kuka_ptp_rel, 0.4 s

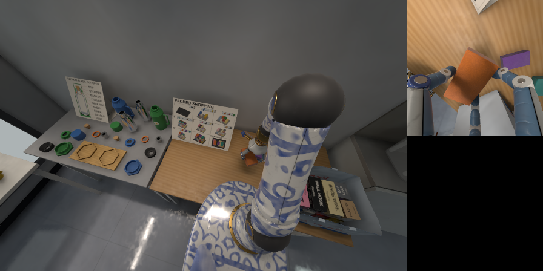R joints -24 24 -27 132 22 28 41, 395 -1 171, 1 0 -100, 47 -88 1, 66, tips 0 -48 147, 33 19 147, -32 19 147. Torso joints 575. Base. Camera 9 169 848, 55 14 -83, 26 -97 0

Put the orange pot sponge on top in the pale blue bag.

PTP_REL {A1 8.20, A2 -3.92, A3 -7.02, A4 -1.80, A5 -3.53, A6 5.96, A7 -2.73}
GRIP(64.2)
